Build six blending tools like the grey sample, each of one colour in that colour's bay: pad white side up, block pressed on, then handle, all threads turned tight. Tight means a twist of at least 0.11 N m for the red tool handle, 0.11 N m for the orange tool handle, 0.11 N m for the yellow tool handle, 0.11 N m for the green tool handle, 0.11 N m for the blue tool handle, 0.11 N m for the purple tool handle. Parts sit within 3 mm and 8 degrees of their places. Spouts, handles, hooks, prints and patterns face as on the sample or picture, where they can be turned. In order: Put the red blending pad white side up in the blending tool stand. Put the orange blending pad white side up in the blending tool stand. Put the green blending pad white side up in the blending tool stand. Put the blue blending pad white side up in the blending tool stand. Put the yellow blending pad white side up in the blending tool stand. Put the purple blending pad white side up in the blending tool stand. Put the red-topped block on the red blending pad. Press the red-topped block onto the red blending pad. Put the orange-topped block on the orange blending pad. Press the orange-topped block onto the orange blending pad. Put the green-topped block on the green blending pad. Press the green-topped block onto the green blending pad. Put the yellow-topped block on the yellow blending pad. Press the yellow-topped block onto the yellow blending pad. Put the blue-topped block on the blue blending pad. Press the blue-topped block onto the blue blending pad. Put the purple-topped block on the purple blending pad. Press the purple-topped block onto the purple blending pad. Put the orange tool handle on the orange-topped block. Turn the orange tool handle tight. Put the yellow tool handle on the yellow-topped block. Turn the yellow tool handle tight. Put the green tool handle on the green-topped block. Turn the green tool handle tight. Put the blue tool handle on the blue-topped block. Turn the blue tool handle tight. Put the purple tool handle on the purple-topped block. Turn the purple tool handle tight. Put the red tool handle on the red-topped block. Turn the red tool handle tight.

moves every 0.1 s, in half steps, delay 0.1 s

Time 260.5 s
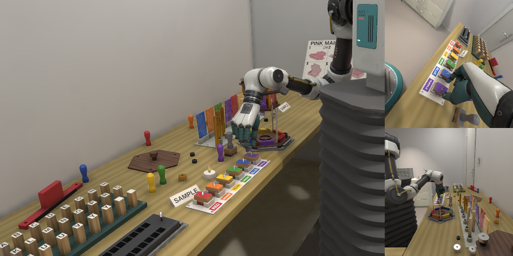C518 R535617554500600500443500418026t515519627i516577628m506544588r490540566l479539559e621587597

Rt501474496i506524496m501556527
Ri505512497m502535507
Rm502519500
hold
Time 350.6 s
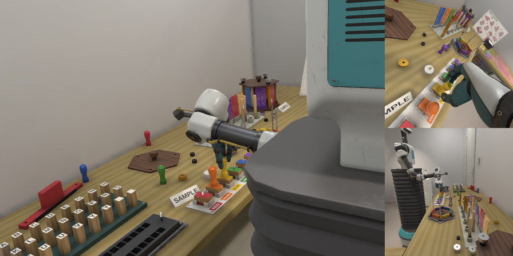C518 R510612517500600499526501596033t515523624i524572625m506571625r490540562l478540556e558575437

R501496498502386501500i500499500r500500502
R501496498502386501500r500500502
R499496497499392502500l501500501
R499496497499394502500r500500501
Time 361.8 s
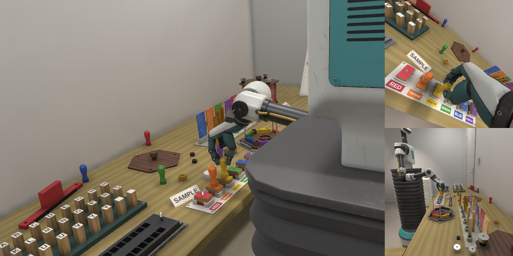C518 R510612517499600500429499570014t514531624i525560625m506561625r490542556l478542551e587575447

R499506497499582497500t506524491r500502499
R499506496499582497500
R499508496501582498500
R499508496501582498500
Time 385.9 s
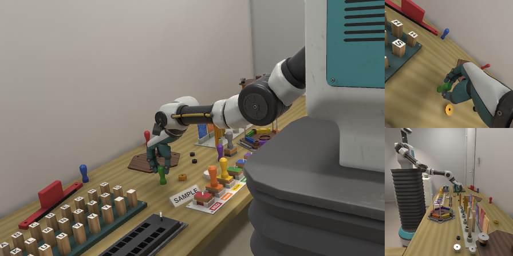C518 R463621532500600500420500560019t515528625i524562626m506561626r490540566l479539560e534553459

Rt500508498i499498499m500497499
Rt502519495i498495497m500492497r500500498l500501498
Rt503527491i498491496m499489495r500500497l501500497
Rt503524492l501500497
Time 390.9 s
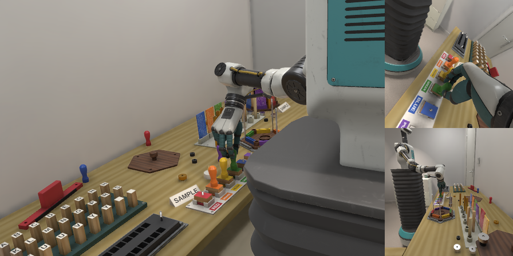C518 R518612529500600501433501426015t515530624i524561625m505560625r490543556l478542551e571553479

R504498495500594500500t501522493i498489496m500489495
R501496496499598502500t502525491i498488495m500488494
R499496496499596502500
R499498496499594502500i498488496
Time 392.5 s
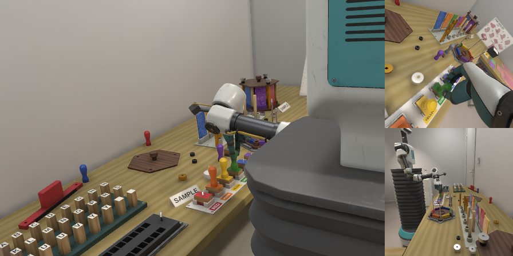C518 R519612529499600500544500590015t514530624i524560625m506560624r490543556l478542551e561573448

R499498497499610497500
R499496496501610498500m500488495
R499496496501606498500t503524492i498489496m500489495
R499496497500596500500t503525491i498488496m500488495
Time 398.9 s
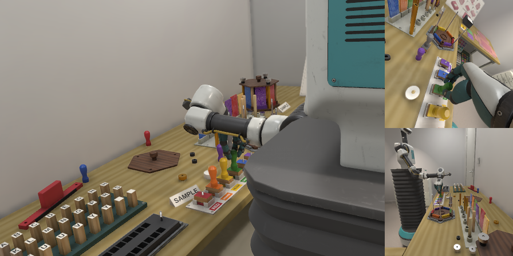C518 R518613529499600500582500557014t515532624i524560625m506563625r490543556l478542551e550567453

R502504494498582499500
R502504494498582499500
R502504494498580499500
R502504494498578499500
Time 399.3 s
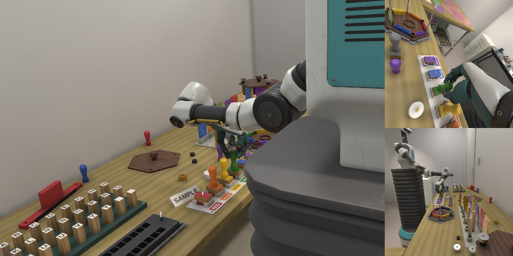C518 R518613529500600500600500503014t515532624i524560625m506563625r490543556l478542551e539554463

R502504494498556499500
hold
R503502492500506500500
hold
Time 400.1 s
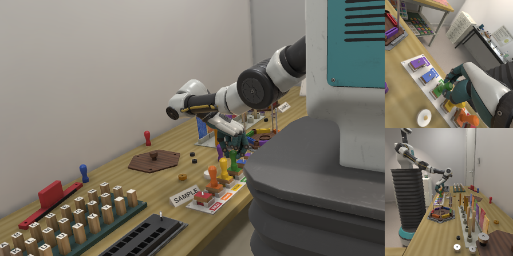C518 R519612529500600500597500478015t515531624i524561625m506563625r490543556l478542551e534546468

R500498494500438500500t500498500i500503500m500503500
R503498492500416500500t500496500i500505500m500505500
R502496494500402500500t500493500i500508500m500508500r500499504l500499503
R501496496500392500500t499493500m500505500
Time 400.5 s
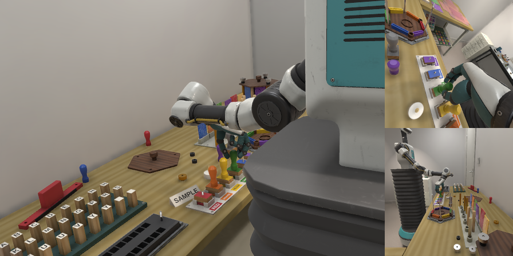C518 R519613529500600500595500531025t515527624i524566625m506568625r490543556l478541551e544562458

R501496496500386500500t500496500r500498507l501498506
R501496496500386500500t500499500
R501496498502386501500i499500500r500501503l500500503
R501496498502384501500r500500502l500500502
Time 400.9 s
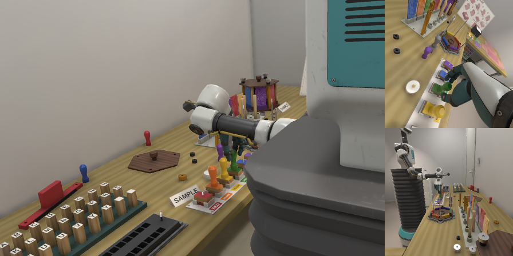C518 R519612529500600499541500591032t515523624i524570625m506571625r490541563l479539557e563573447

R501496498500384500500r500500502l500500502
R501496498500386500500r500499503
R499496497499386502500r500499501
R499496497499388502500r500499501
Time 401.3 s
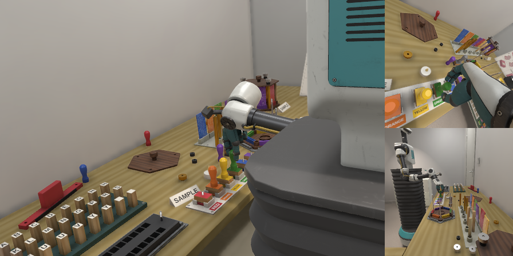C518 R519612529501600500460500592032t515523624i523570625m506571625r490541566l478539559e586574451

R499496497499396502500
R501496498499402502500
R500496500497406501500
R500496500497410501500
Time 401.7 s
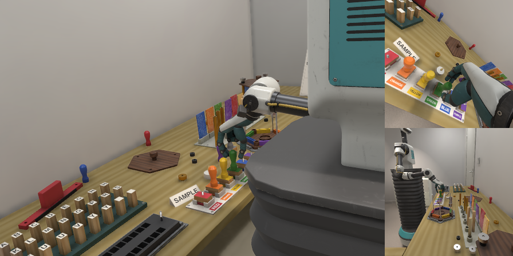C518 R519612529501600501413500549032t515523624i523570625m506571625r490540566l478539559e597567460

R498496499497410501500
R498496499497408501500
R500494500497410501500
R500492500497438501500
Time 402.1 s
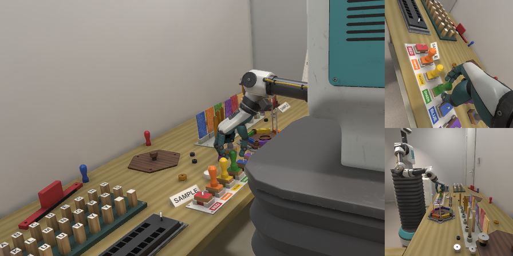C518 R519612529500600501403500478032t515523624i523570625m506571625r490540566l478539559e590558474

R499494497498474499500
hold
R501496496500500500500
hold
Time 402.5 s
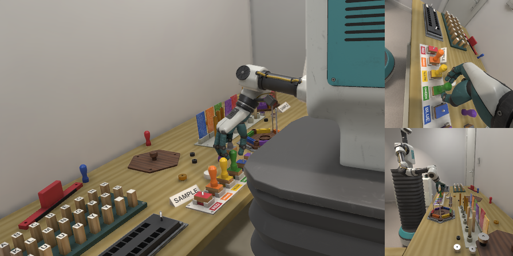C518 R519612529500600500406500467032t515523624i523570625m506571625r490540566l478539559e587557475

Rt500504500i500497500m500496500
R499496497500502500500t500505500i500495500m500495500
R499496497500504500500t500505500m500495500
R501496498500504500500t500504500i500495500m500495500
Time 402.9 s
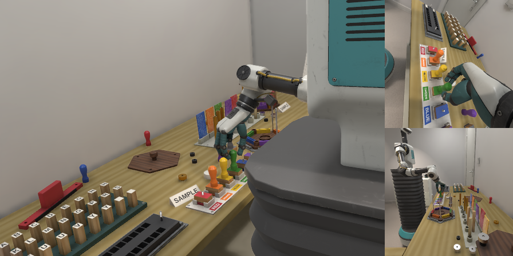C518 R519612529500600500405500467025t515527624i523566625m506567625r490540566l478539559e587557475

R501498498500506500500t500504500i500495500m500495500
R501498498500530500500t500504500i500495500m500495500
R501498498501558498500t500499500i500495500m500499500
R501500496501576498500t501508498i500497499m500496498r500500499
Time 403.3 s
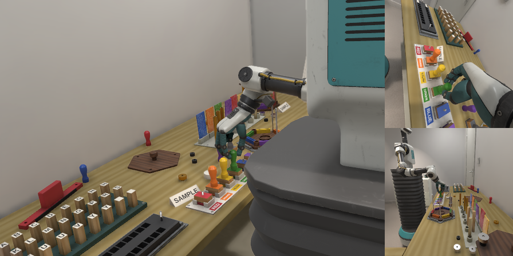C518 R519612529500600500401500488018t515529625i524561626m506563626r490540566l478539559e592559473

R501504496502582501500t502518494i499494497m499492496r500500497l501500498
R501504496502582501500t504527490i498490496m499488495
R501502496500580500500t503525491m499488495r500500497l501501497
R499504497500580500500i498488496r500500497
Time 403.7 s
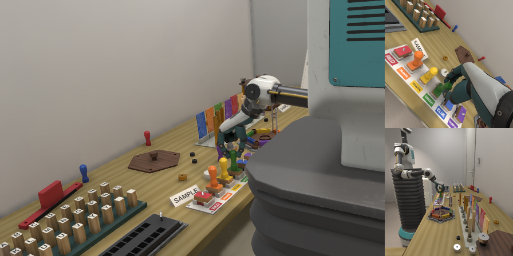C518 R519612529500600500411500545015t515532624i524561625m506562625r490540563l479540557e598565463

R499504497501582498500m500487495r500500497l500500498
R501506498501582498500r500500497l500500498
R501506498501582498500
R501506498501582498500r500501497l500501498
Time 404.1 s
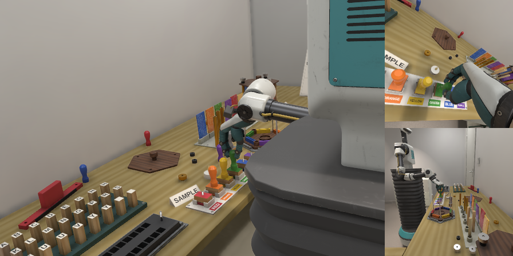C518 R519612529499600500450500587014t515532624i524561625m506562625r490540560l479540554e589572452

R501506498499582497500
R501506498499582497500
R501508498499582497500r500501498l500501498
R501508496499582497500
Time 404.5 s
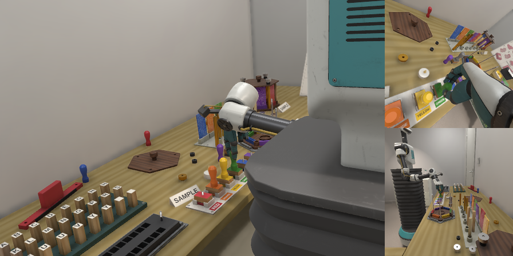C518 R519612529499600500506500600014t515532624i524561625m506562625r490541557l478541552e573575447

R501506496499582497500
R501506496499582497500r499502499
R501506496499582497500
R501506496499582497500
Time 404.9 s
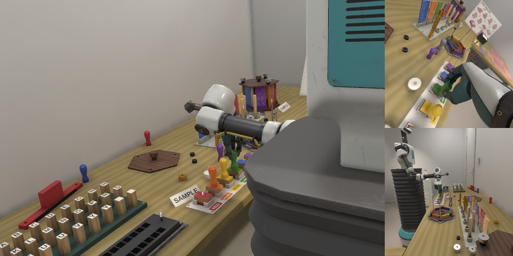C518 R519612529499600500560500580014t515532624i524561625m506562625r490543556l478542551e558571449

R501506496499582497500
R501506496498582499500
R501504496498580499500
R501504496498580499500
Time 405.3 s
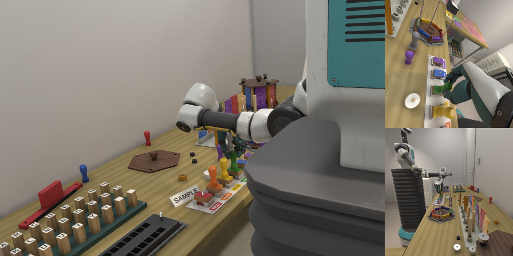C518 R519612529499600500594501533014t515531624i524561625m506562625r490543556l478542551e545562457

R501504496498580499500
R501504496498582499500
R502502494498562499500
R502502494498530499500
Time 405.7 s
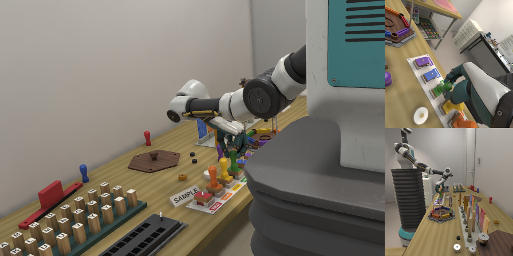C518 R519612529500600500598500481014t514532624i524560625m506562625r490543556l478542551e535548467

hold
Rt505524491
Rt504523492m500488495
R502500494498502499500t502511497i499495499m500494498
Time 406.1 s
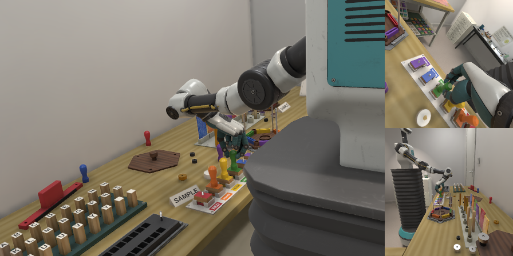C518 R519612529500600500597500478014t515531624i524561625m506562625r490543556l478542551e535547468

R502498494t499500500i500501500m499500500
R501496496500482500500t499498500i500502500m499502500
R499496496500448500500t499496500i500504500m500504500
R500496494500422500500t500493500i500508500m501508500r500498502l500499502
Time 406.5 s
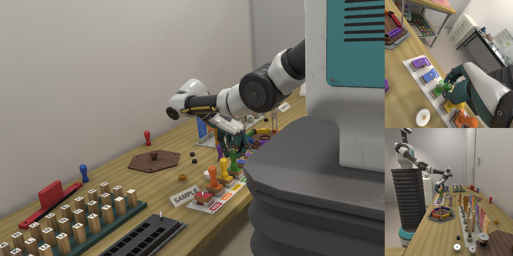C518 R519612530500600500600500493020t515529624i524563625m506564625r490543556l478542551e537552465

R500496494500404500500t500493500m501508500r500499504l500499503
R502496494500392500500t501496500m500504500r501497505l501498505
R502496494500388500500t500499500r500499506l501499503
R501496496500386500500r500500504
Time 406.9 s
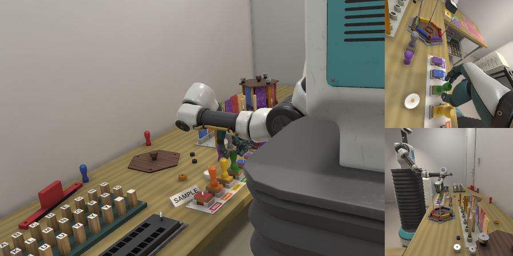C518 R519612529500600499584500554033t515523624i524570625m506571625r490540560l478540555e547565455

R501496498500386500500t500501500r500501503l500500502
R501498498502386501500r500500502
R501496498502386501500r500500502
R499496497500386500500l500500501
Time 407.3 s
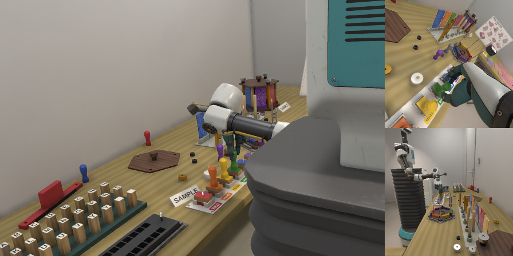C518 R519612529501600500507500600032t515523624i524570625m506570625r490540565l478540558e573575447

R499496497499386502500r500500501
R499496497499386502500l501500501
R499496497499392502500
R498496499497398501500
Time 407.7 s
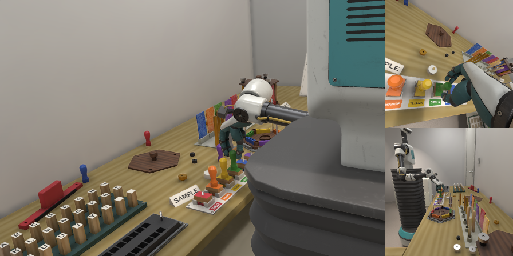C518 R519612529501600501432500573032t515523624i524570625m506570625r490540566l479540559e593570456

R500496500497404501500l500499501
R500496500497406501500
R500496500497408501500
R497494501497408501500
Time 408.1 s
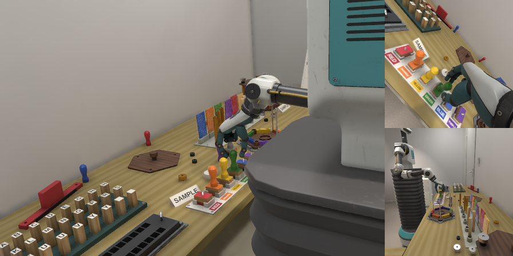C518 R519612529501600501402501522032t515523624i524570625m506570625r490540566l478539559e598563466

R498494499497410501500
R498494499497432501500
R499494497499466502500
hold
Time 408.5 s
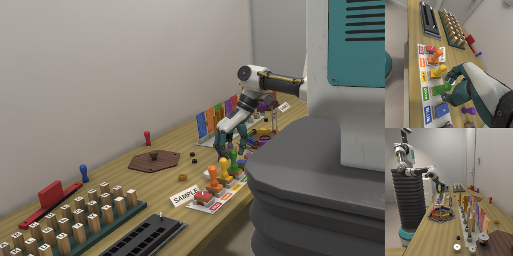C518 R519612529500600500406500467032t515523624i524570625m506570625r490540566l478539559e587557475

hold
Rt500501500i500499500m500498500
R501498498500502500500t500505500i500495500m500495500
R499498497500504500500m500495500
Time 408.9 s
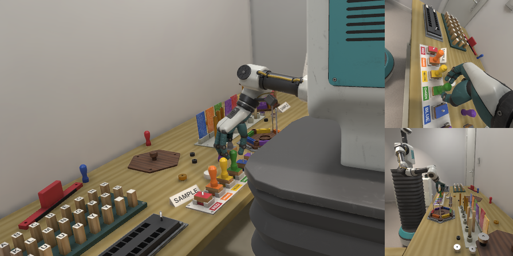C518 R519611529499600500406500467029t515525624i524569625m506568625r490540566l478539559e587557475

R499496497501504498500t500504500i500495500m500495500
R501496498501504498500t500504500i500495500m500495500
R501498498500524500500t500504500i500495500m500495500
R501498498500554500500t500504500i499495500m500494500
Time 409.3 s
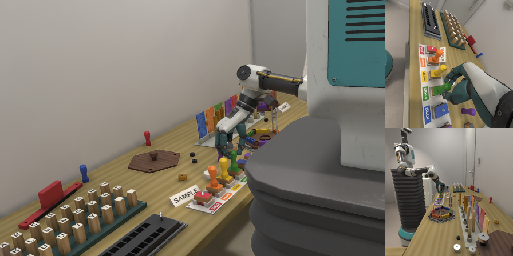C518 R519612529500600500403500474018t515529625i524562625m506563626r490540566l478539559e589558474

R501500496500574500500t500502499i499499499m500498499
R501502496500580500500t502512496i499495498m500494497r500500499l501500499
R499502496500582500500t503522493i499491497m500490495r500500497l501500497
R499502497500580500500t503525491i498488496m499487494
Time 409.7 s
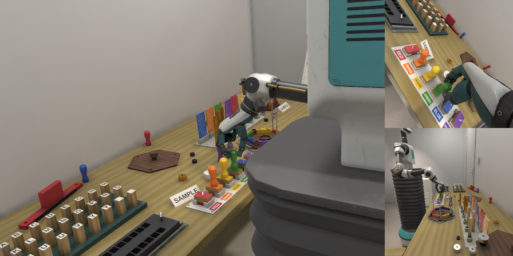C518 R519612529500600500404500529015t515531624i524561625m507562625r490540565l479539558e598562466

R499504497500582500500r500500497l501500497
R501504498500582500500t503524491r500500497l501501497
R501504498501582498500
R501506498501582498500i498488496r500500497l500500498
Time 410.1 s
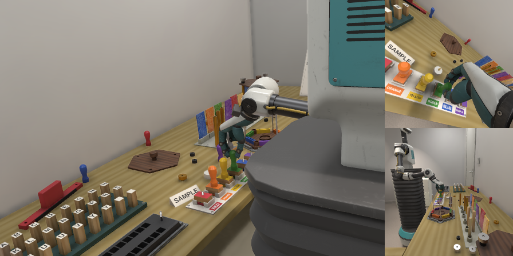C518 R519612529499600500436500577014t515532624i524561625m506562625r490540561l479540555e593570456

R501506498501580498500l500500498
R501506498501582498500r500501497l500500498
R501508498499582497500
R501506498499582497500
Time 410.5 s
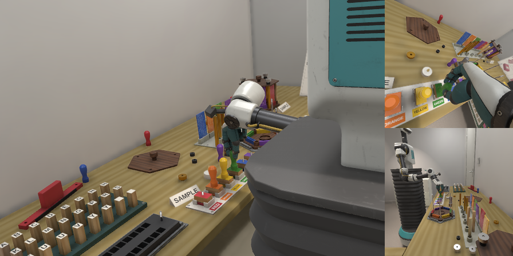C518 R519612529499600500488500599014t515532624i524561625m506562625r490541558l479540552e579575448

R501506496499582497500r499501498l500501499
R501506496499582497500
R501506496499580497500
R501506496499580497500r500502499l500501499
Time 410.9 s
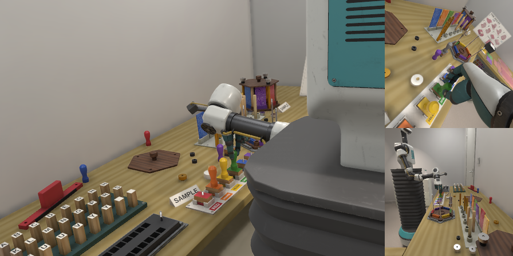C518 R519612529499600500545500589014t515532624i524561625m506562625r490542556l478541551e563573448

R501506496499582497500
R501506496499582497500
R501506496499582497500
R502504494498580499500
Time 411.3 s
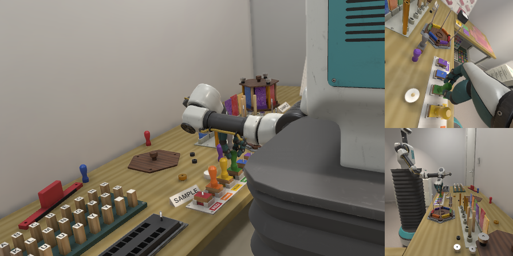C518 R518612529499600501587500549014t515532624i524560625m505562625r490543556l478542551e548565454

R502504494498582499500
R501504496498582499500
R501504496498582499500
R502504494498566499500
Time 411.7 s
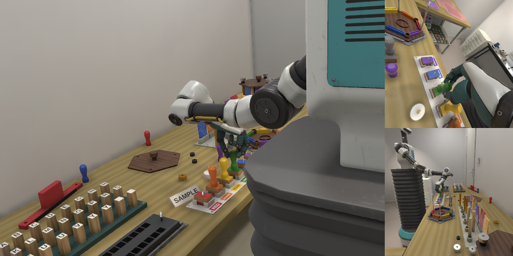C518 R519612529499600501600501493014t514532624i524560625m505562625r490543556l478542551e537552465

R502502494498536499500
hold
hold
R502500494498502499500t502519494i498491497m500490496
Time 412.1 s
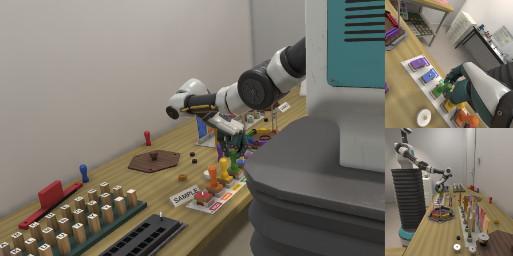C518 R519612529500600500597500477014t514532624i524560625m505562625r490543556l478542551e535547468

R502496494498498499500t501507498i499496499m500496499
R500496494498468499500t500499500i500501500m500501500
R500496494500436500500t500497500i500503500m500503500
R500496494500414500500t500496500i500505500m500505500
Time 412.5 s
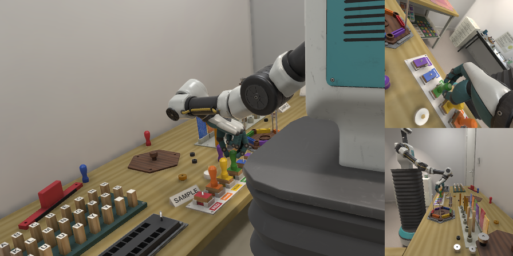C518 R518612529500600500600500499018t515529624i524562625m505563625r490543556l478542551e538554464

R502496494500398500500t500493500i500509500m500508500r500499502l500499501
R501498496500390500500i500507500r500498506l500498505
R501498496500386500500t500497500i500504500m501503500r500498504l500499504
R501496498500386500500r500499506l501499506
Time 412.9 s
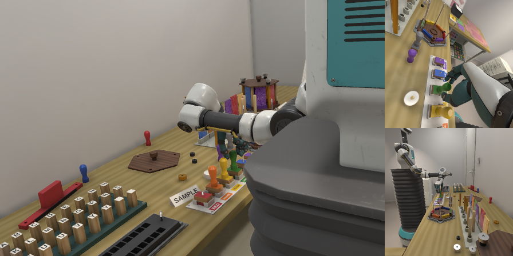C518 R519612529500600499573500569032t515523624i524570625m506571625r490541560l478540554e554569451

R501496498502386501500r500499505
R501496496502386501500r500499505l501499504
R501496496500388500500r500500502l500500502
R501496498499386502500r500500501
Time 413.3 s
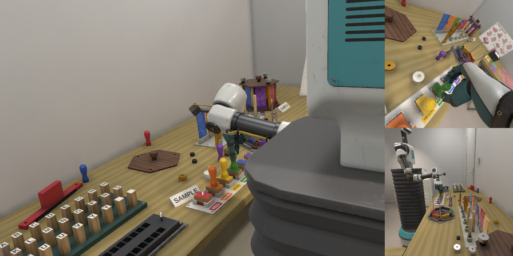C518 R519612529501600500509500600032t515523624i524570625m506570625r490540565l479539559e570575447

R498496499499386502500
R498496499499388502500
R499496497499396502500
R499498497497402501500
